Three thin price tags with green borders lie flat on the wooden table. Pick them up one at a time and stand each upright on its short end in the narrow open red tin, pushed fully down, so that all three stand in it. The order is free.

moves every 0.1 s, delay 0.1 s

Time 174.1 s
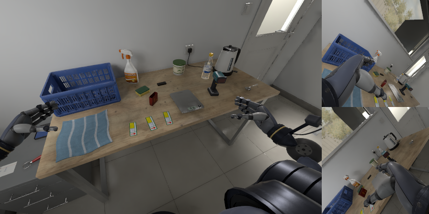C544 R577589342415511552552498585096t515488623i521606624m504606625r487607622l472604602e587624228 L401586327587510549546520414096t515512623i521394624m504394625r487393622l472396602e389614210

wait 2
Ri501500500r500489501l500498501
Ri502500500m501500500r500458494l502476507
Rm502500500r502436467l506446496
Rm502500500r503448447l507438468
Ri501500500r502476456l504462454
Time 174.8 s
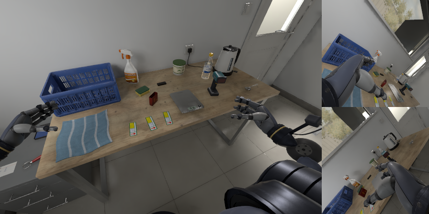C544 R577589342415511552552498585096t515488623i523605624m505606625r488551604l476564606e587624228 L401586327587510549546520414096t515512623i521394624m504394625r487393622l472396602e389614210

R500500500l502488462
Rl500500484
Rt500501500i500499500m500499500r500501495l501500494
R498501504499499499500t500509501i500488501m500491500
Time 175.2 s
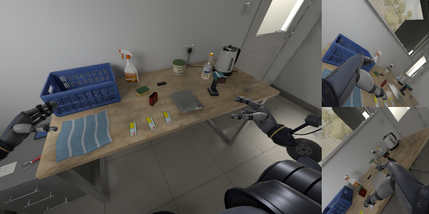C544 R577589342415511552552498585096t515488623i524605624m506606625r490540570l479539562e587624228 L401586327587510549546520414096t515512623i521394624m504394625r487393622l472396602e389614210

R495504510498498498500t500511501i500485501m500488500
R488508518495497497500t500515501i500487500m500488500
R481512527493496495500t500512500i500489500m500488500
R473513531492494493500t500513500i500488500m500488500
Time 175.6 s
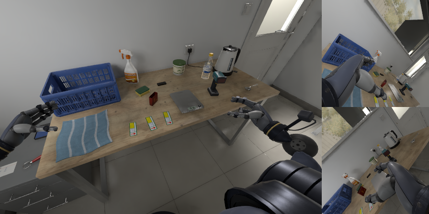C544 R574591346414515549549500587079t515499624i524591625m506595625r490540566l479539559e590624232 L401586327587510549546520414096t515512623i521394624m504394625r487393622l472396602e389614210

R466514529492493492500t500513500i500487500m500488500
R461513525493493492500t500513500i500488500m500488500
R457512520495493491500t500511500i500488500m500488500
R455512517496493490500t500509500i500495500m500488500
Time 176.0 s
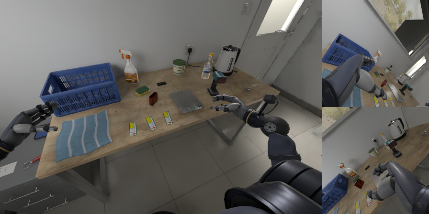C544 R560598359412529537540506591048t515515624i524576625m506580625r490540566l479539559e598622247 L401586327587510549546520414096t515512623i521394624m504394625r487393622l472396602e388614210

R454512514496493490500t500508500i500495500m500495500
R453511511497492489500t500503500m500495500
R452511508498492488500t500503500
R452511504499492488500t500506499i500496499m500495499r500500499
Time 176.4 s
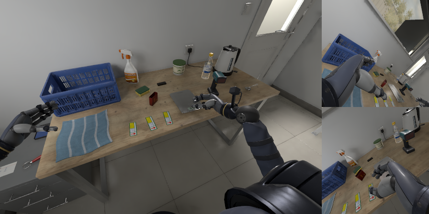C544 R539604365414545525530505595030t515525624i524568625m506570625r490540566l479539559e599621263 L401586327587510549546520414096t515512623i521394624m504394625r487393622l472396602e389614210

R451510501500492487500t500500499i500499500m500499500r500499500
R452509499501492486500t499500500
R453509497503491486500t500498500
R455509494504491486500t500500501
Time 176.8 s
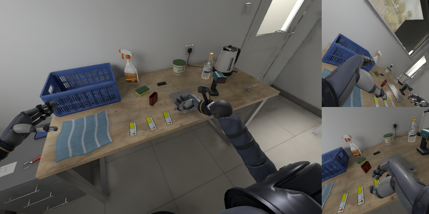C544 R518609365423562515519500598025t515527624i524567625m506567625r490540566l479539559e594621279 L401586327587510549546520414096t515512623i521394624m504394625r487393622l472396602e389614210

R457508492504492485500r500501500
R460507490505493485500
R463506489507493486500
R466507490508493486500
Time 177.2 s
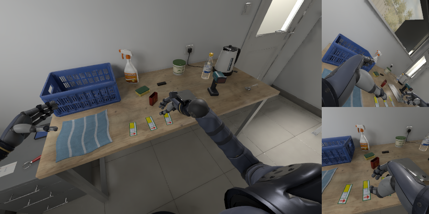C544 R497614361439578511504489599026t515526625i524567625m506567625r490540566l479539559e581622292 L401586327587510549546520414096t515512623i521394624m504394625r487393622l472396602e389614210

R467508493508494486500
R467510497509495486500
R466511501510495487500
R467513503510495487500
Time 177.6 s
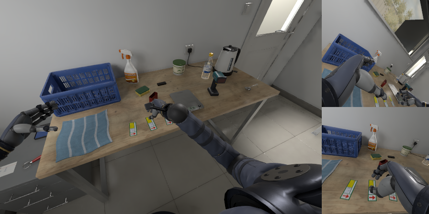C544 R485618359454587516493478597026t515527625i524567625m506567625r490540566l479539559e572623297 L401586327587510549546520414096t515512623i521394624m504394625r487393622l472396602e389614210

R468513503511495487500
R468513503512496488500
R469513503512496488500
R471514503512496489500
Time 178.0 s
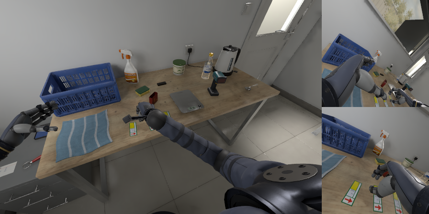C544 R469625361472591530479463591026t515527625i524567625m506567625r490540566l479539559e557623302 L401586327587510549546520414096t515512623i521394624m504394625r487393622l472396602e389614210

R474515503511497491500
R480516502509498493500
R488518501505499496500
R495516500503499498500e499501499
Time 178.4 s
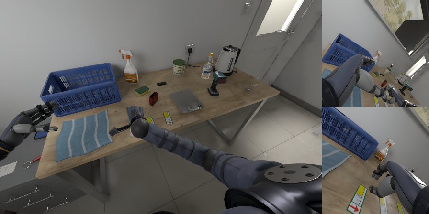C544 R460631363482589542470454584026t515527625i524567625m506567625r490540566l479539559e551624302 L401586327587510549546520414096t515512623i521394624m504394625r487393622l472396602e389614210

R499511500
R500506500
hold
hold
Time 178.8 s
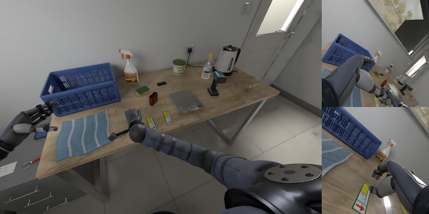C544 R458636363484588544469453582026t515527625i524567625m506567625r490540566l479539559e551624301 L401586327587510549546520414096t515512623i521394624m504394625r487393622l472396602e389614210

R501500500
R501502501
R500505501
R500509500
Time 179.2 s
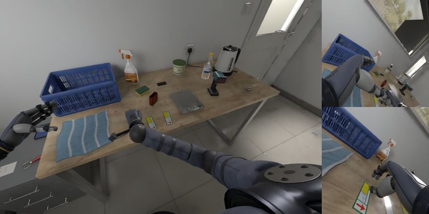C544 R459637363483588544469453582026t515527625i524567625m506567625r490540566l479539559e551624301 L401586327587510549546520414096t515512623i521394624m504394625r487393622l472396602e389614210

R500512500
R499513501
R499512501
R500509500500501500500
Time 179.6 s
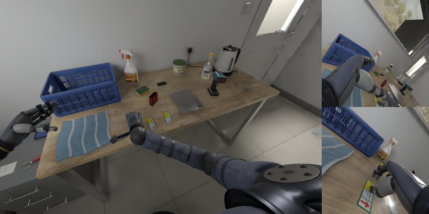C544 R458642363484588544469453582026t515527625i524567625m506567625r490540566l479539559e551625299 L401586327587510549546520414096t515512623i521394624m504394625r487393622l472396602e389614210

R500506500
R500506500t500497500
hold
Rt500493501
